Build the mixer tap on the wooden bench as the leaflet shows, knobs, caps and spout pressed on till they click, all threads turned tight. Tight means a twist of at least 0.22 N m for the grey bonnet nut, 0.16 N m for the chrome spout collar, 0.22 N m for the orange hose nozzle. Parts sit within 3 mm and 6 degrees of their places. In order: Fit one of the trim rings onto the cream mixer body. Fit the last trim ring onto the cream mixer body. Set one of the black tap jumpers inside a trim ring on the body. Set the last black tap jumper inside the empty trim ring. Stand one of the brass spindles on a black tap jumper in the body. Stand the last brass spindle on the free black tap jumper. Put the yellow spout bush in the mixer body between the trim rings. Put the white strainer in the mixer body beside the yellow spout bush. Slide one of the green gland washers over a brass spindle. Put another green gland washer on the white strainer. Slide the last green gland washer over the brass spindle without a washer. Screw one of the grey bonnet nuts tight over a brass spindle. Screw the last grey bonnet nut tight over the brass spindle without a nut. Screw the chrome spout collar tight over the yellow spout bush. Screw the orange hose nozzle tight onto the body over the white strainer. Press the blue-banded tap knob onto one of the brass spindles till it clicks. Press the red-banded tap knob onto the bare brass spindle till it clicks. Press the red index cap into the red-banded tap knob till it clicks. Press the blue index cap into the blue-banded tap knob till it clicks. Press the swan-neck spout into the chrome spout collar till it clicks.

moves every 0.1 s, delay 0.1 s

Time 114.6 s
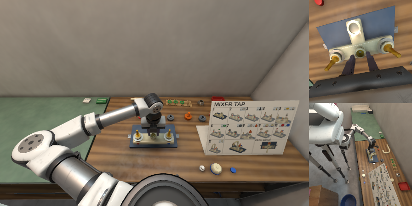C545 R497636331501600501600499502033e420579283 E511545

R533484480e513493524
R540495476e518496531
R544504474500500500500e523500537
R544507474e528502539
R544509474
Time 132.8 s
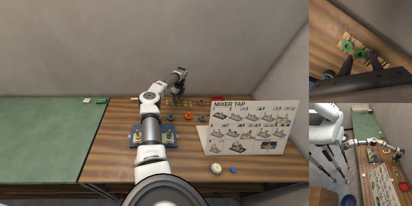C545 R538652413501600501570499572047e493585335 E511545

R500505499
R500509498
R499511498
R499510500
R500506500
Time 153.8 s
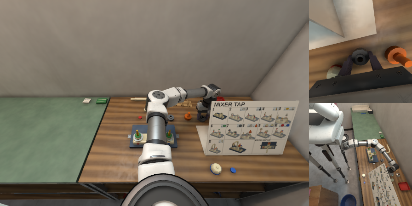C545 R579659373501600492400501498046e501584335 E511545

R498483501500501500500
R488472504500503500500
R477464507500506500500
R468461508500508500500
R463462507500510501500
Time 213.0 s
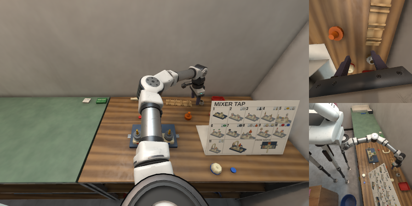C545 R572639400515599504471500596061e503569335 E511545

R538510530502480498500
R525513520502486499500
R511515510
R502510504
R499503502501500499500
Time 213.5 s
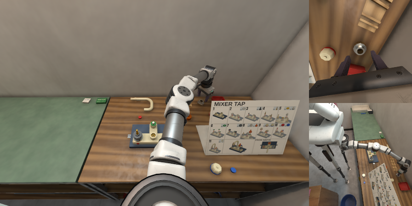C545 R586646410515598509449500586061e524577333 E511545

hold
hold
R501507500
R501515499
R501522499
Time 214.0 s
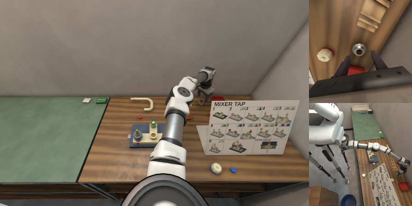C545 R586648410516598510449499586061e523579333 E511545

R501524500
R501521500
R500515500
hold
R499502500
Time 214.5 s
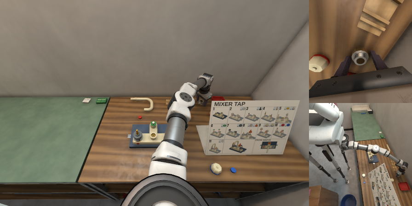C545 R586658410516598510449499586061e525584332 E511545

hold
R500500500500500500460
R500500500500500500460
R500500500500500500460
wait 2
R500500500500500500460
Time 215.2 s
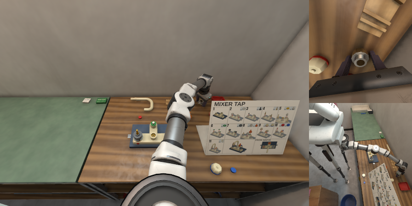C545 R586658410516598510449499586046e525584332 E511545

R500500500500500500490
R500500500500500500490
R500500500500500500490
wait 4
R500492500
R498484499
R486478493
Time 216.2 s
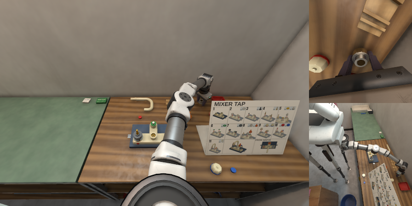C545 R586655410516598510449499586046e523582333 E511545

R472477485
R460478479
R456481475499500500500
R456483474
R456483474
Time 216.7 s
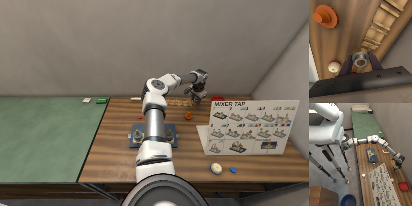C545 R567644399516598511449499586046e492568335 E511545

R455483474
R456484473
R457486471
R458487469
R458489468
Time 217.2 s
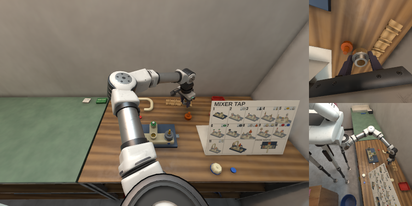C545 R544635385516598511449499586046e466557326 E511545

R458490466e460480473
R460492465
R461494463499500500500
R462497461e461497467
R463498461e459506465
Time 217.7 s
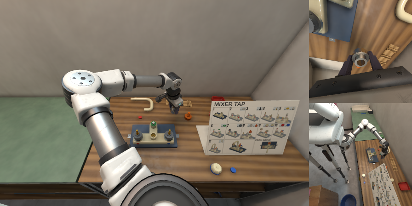C545 R523632365515598511449499586046e444549309 E511545

R465499460e463504463
R466500459
R467502458
R468503458499500500500
R469503459e475499454
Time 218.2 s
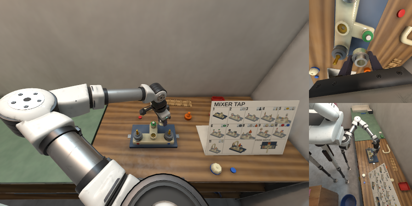C545 R506632343516598511449499586046e427548287 E511545

R471504462e474514454
R479506473e481519467
R489508485
R496506494
hold
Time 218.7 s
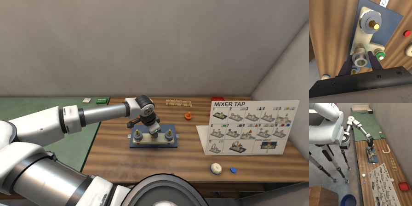C545 R496635331515598510448499586046e419554272 E511545

hold
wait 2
R500504501
R500508501
R500510501
R500510501
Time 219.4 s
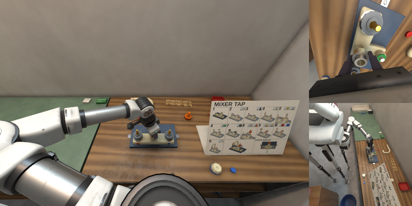C545 R496638331515598510449499586046e419555273 E511545

R500510501
R500509500
hold
hold
R500502500500522500500
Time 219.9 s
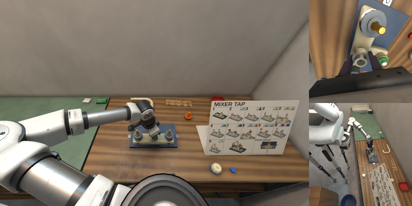C545 R496641332515598510449499586046e419557274 E511545

R500502500500543500500
R500502500500553500500
R500502500500554500500
R500502500500554500500
R500502500500554500500
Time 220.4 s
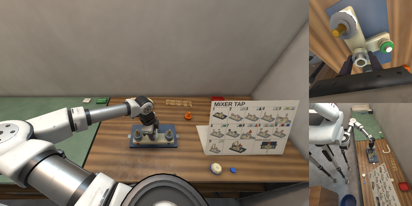C545 R496641331518598497524499597046e419560277 E511545

R499502501500554501500
R499502501500554501500
R499501501500554501500
R499501501500554501500
R499501501500554501500
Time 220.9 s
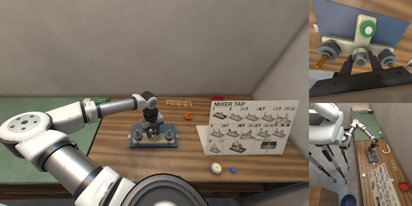C545 R496641331505599484597499525046e424563288 E511545

R499501502500554501500
R499501502500554501500
R499501502500551501510
R499501502501533501500
hold
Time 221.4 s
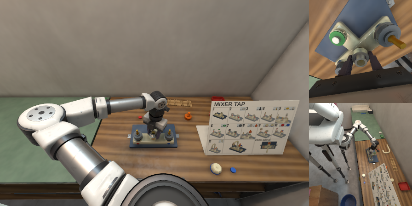C544 R496641331491599486582499443046e427563294 E511545

hold
hold
R500500500500500500500
hold
hold
R500500500501477500500
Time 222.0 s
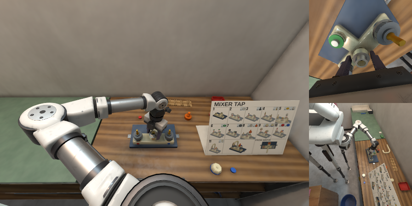C545 R496642332490599486581500442056e427563294 E511545

R500500500502453499500
R499500499502442499500
R499501499502441500500
R499501499502442500500
R498500499502442500500e491500481
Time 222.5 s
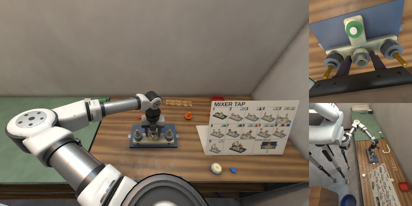C545 R496642331504599487597500524056e423563287 E511545

R498500499501441501500
R499500499501441501500
R499501499501442501500
R499500499501442501500
R500500498500442502500
